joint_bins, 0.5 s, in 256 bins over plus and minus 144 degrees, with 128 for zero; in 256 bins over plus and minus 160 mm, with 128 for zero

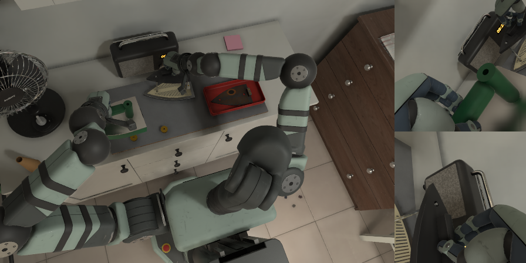R joints 133 17 59 102 44 1 -43, 545 -17 165, 17 -11 -98, 79 61 7, 3, tips 24 33 103, 17 52 106, 7 44 104, -10 38 100. L joints 171 52 63 127 78 -27 -23, 375 220 304, 0 0 -100, -99 12 0, 18, tips 14 -25 104, 15 -56 105, 4 -54 105, -11 -52 102. Torso joints 630. Base. Camera 41 135 1016, 28 -18 -94, -30 -95 10

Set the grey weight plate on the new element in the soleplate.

128 128 128 128 128 129 128 0 128 128 128 128 128 128 128 128 128 128 128 128 128 128 128 128 128 128 128 8 128 128 128 128 128 128 128 128 128 128 128 128 128 128 128 128
